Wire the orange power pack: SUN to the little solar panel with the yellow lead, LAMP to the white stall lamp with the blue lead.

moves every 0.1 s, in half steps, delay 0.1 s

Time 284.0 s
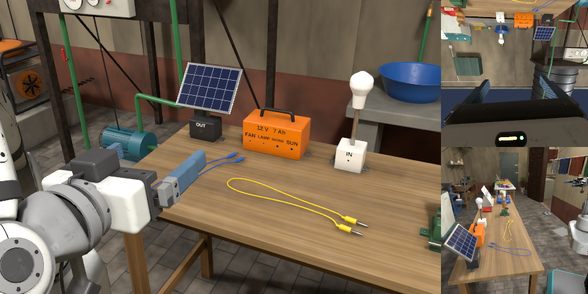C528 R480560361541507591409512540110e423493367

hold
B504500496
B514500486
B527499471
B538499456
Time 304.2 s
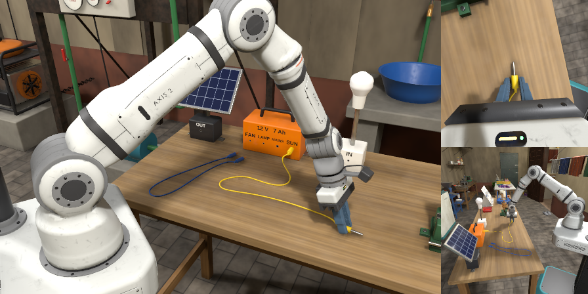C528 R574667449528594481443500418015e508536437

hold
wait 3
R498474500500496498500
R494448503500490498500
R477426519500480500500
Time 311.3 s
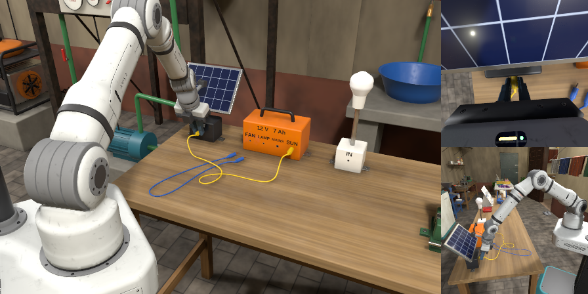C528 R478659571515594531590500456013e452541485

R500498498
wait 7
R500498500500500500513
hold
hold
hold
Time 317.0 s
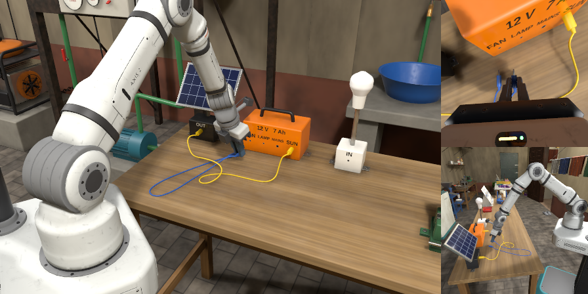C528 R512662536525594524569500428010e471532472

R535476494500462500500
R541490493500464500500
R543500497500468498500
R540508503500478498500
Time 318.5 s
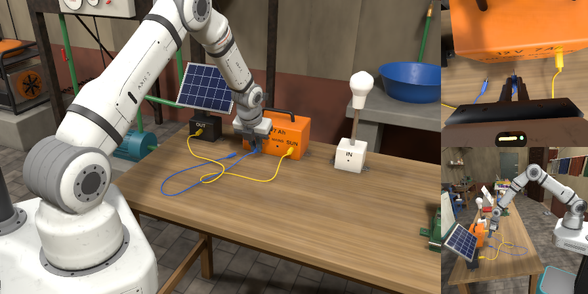C528 R526658537516594531590500455010e480534468

R512502516
R512502518500500502500
R512500518
R510500515
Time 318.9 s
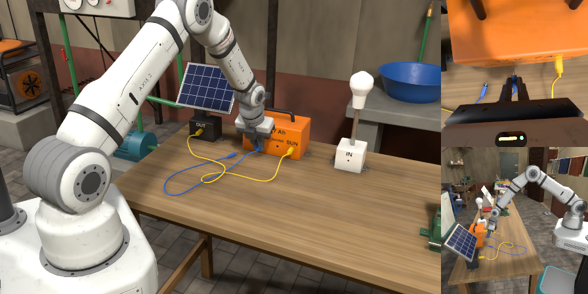C528 R528659540515594531590500455010e481536469

R506498513
R505500511
hold
hold
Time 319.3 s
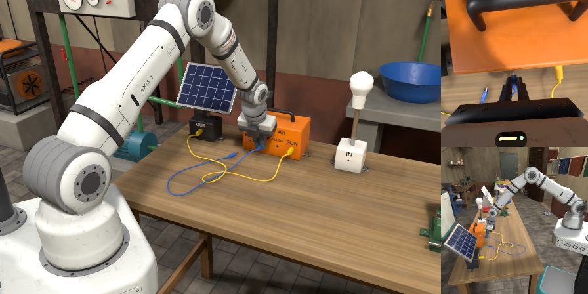C528 R529659542515594530590500455010e482538470

hold
R505500511
R510500519
R511500524
R511500522
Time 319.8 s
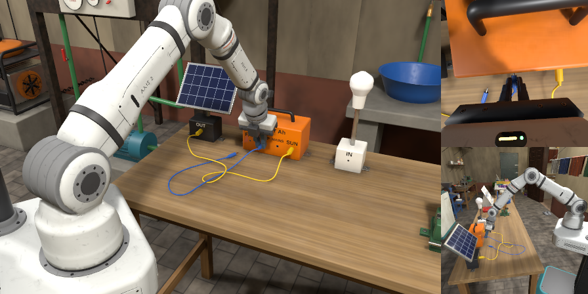C528 R530659543515594530589500455010e482539470

hold
R506500513
hold
hold
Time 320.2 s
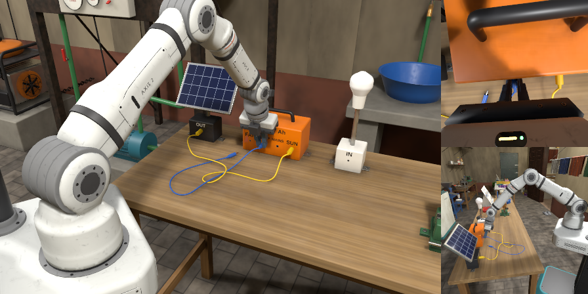C528 R530659545514595529590500456010e482540471

R505500509
R503500504
R500500502
R498500498
hold
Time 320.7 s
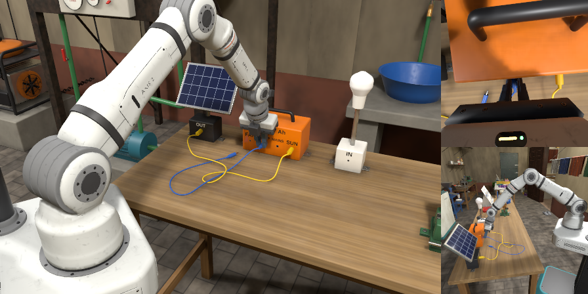C528 R530659545515594530590500455010e482540471

hold
hold
R498500498500500500516
hold
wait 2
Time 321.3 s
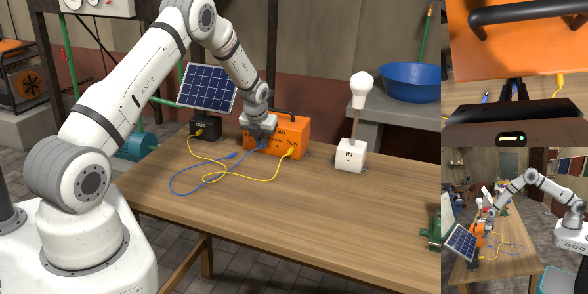C528 R530659545515594531590500455011e482539471

R500498498
hold
hold
hold
R491480489
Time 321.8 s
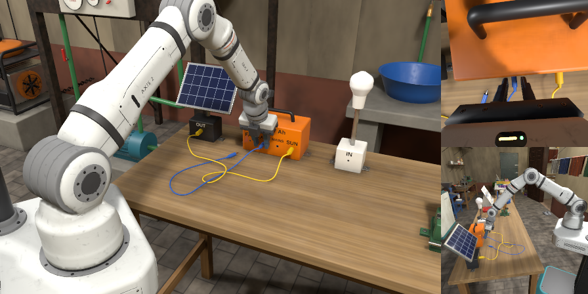C528 R530659544515594531590500455026e482539471

R481462477500502500500
R461448473500512500500
R442452480500524500500
R426468498500534498500
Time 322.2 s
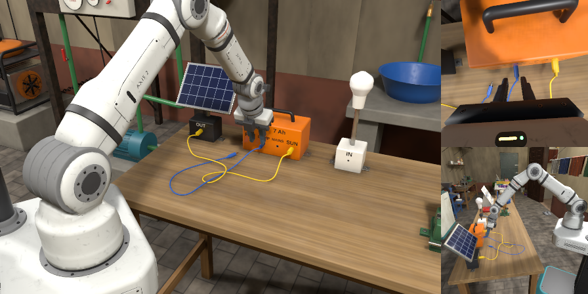C528 R525652540517594530587500451026e479533467

R418486512500538498500
R421510520500538500500
R433524520502534500500
R458536513502526500500
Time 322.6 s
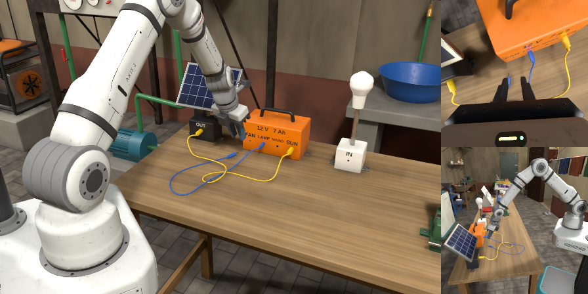C528 R510650542525594525572499431026e468527469

R479538505500516500500
R496526501
R500510500
hold
